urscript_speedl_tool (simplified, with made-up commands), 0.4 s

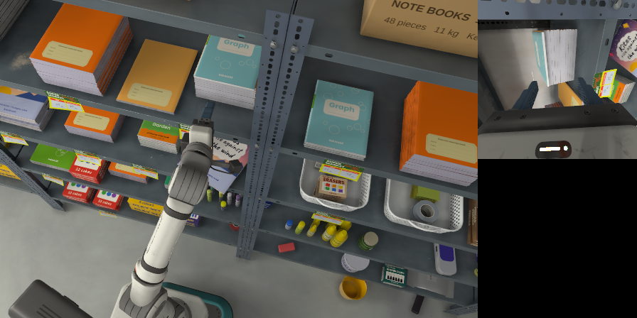R -42 849 533, 16 35 92, -3 94 -35, 72. Camera 2345, 3 89 45, 100 -4 0

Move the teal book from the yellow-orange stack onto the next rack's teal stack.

speedl(in_tool([0.004, -0.010, 0.000, 0.04, 0.01, 0.05]), a=5)
rq_move(88)
